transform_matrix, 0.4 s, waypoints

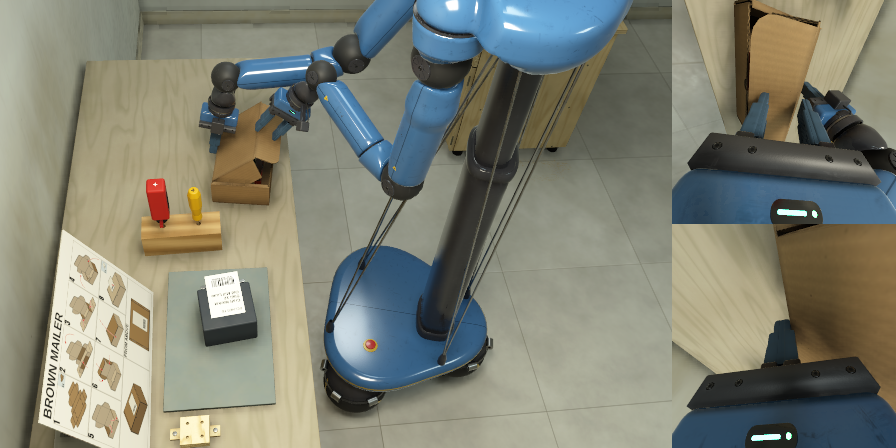R 600 1 77, 16 16 -97, -97 -13 -18, 0. L 452 5 175, 56 9 -82, 81 12 57, 42. Base. Camera 184 1304 1463, 3 -62 -78, -99 -14 7
right matrix: 0.154 -0.975 0.162 0.600 -0.979 -0.128 0.161 0.001 -0.136 -0.183 -0.974 0.077; gripper: 0.000
left matrix: -0.151 0.813 0.562 0.452 0.989 0.125 0.086 0.005 0.000 0.568 -0.823 0.175; gripper: 0.042
base: 0.000 0.000 0.000

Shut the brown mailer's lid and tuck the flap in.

right matrix: 0.151 -0.975 0.164 0.598 -0.979 -0.124 0.164 -0.001 -0.139 -0.185 -0.973 0.074
left matrix: -0.145 0.813 0.564 0.467 0.989 0.118 0.084 0.007 0.001 0.570 -0.822 0.147
